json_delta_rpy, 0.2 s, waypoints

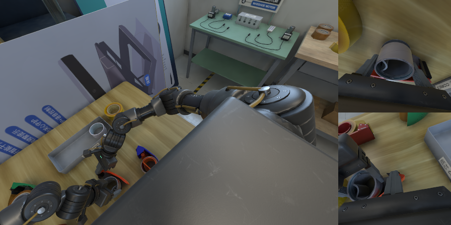R 434 96 73, 1 69 -73, 100 -1 1, 0. L 345 93 44, 11 -32 -94, 95 32 0, 82. Base. Camera 100 -52 757, 42 -39 -82, -69 -73 0

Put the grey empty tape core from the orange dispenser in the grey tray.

{"right": {"position": {"x": -0.3, "y": -1.2, "z": -13.8}, "rotation": {"roll": -1.5, "pitch": 0.4, "yaw": 0.0}}, "left": {"position": {"x": 2.9, "y": 10.3, "z": 1.1}, "rotation": {"roll": -0.4, "pitch": 0.3, "yaw": -5.8}, "grip": 0.72}}
